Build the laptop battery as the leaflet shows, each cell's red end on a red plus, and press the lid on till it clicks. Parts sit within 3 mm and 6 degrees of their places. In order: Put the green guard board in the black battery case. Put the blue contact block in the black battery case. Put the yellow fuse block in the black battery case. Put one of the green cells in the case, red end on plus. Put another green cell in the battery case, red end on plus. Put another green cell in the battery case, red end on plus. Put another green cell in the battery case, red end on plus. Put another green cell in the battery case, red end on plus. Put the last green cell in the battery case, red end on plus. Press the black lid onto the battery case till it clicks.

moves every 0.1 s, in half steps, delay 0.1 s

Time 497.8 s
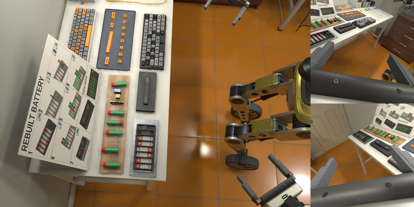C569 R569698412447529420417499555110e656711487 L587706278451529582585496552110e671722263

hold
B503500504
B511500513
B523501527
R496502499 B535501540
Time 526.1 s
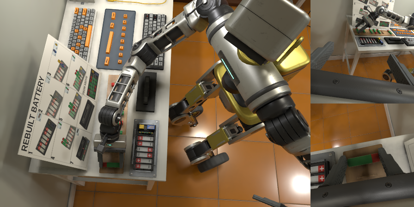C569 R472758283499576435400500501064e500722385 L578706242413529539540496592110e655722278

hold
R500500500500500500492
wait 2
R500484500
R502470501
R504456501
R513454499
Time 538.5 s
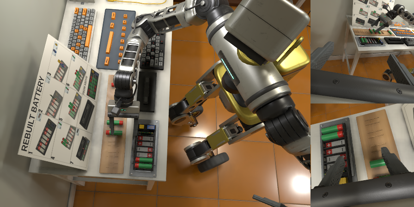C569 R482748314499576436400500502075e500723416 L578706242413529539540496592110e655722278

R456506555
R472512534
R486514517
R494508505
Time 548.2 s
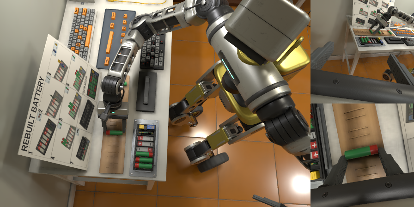C569 R473761318500587450400500501064e498721413 L578706242413529539540496592110e655722278

R500466500
R501450498501490506500
R505446496503474514500
R514448490504452527500
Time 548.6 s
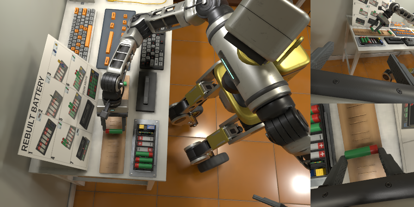C569 R473753318500587450400497496064e496718413 L578706242413529539540496592110e655722278

R526454484504434537500
R535468478504422544500
R537480477506416545500
R536488479506414545500e488484475
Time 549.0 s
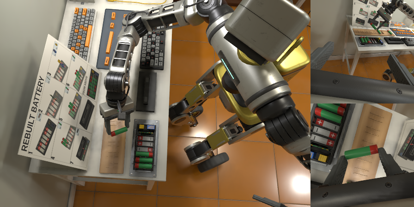C569 R479745314499588453419472449064e492712410 L578706242413529539540496592110e655722278

R535490478506412545500
R535494478507412543500
R533494479505412542500
R533496479505412542500
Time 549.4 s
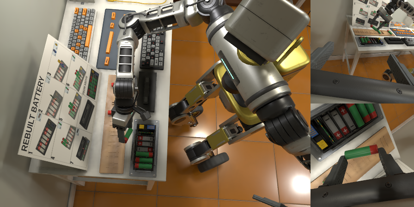C569 R486743310499590457477458412064e489708405 L578706242413529539540496592110e655722278

R533496479506412541500
R533498479506410541500
R533500479506410538500
R535502480506410538500
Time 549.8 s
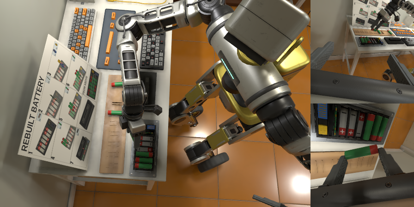C569 R494743305499592460548466419064e487703399 L578706242413529539540496592110e655722278

R535504478506410538500
R535514478507412536500
R532524481506416533500
R523536487505432525500
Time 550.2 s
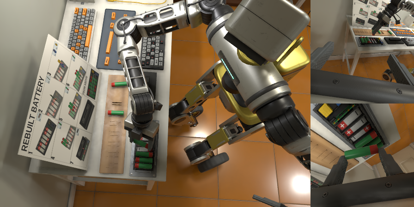C569 R501745301499593464593488466064e486698391 L578706242413529539540496592110e655722278

R513544492502452518500
R505542496500476510500
R503534499501492503500e508522498
R500518500
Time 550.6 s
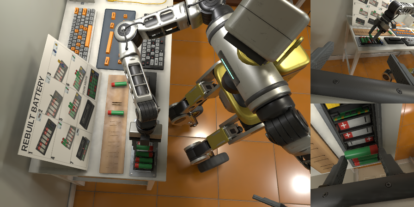C569 R503753299498594465600500495064e486699388 L578706242413529539540496592110e655722278

R500508500500500500500
hold
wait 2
R501500498
R501502496
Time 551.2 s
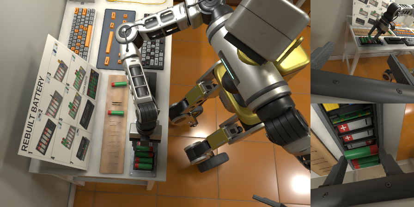C569 R503755299498594466600500495064e487701388 L578706242413529539540496592110e655722278

R501506496
R499510497
R500512500
R500512500
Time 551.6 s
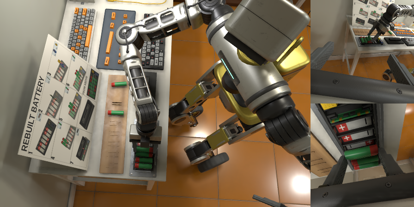C569 R503756298498594466600500495064e488702387 L578706242413529539540496592110e655722278

R499510502
R500512500
R500516500
R500500500
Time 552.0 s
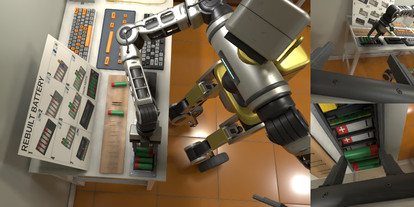C569 R503757298498594465600500495064e488702387 L578705242413529539540496592110e655722278

hold
hold
hold
hold
hold
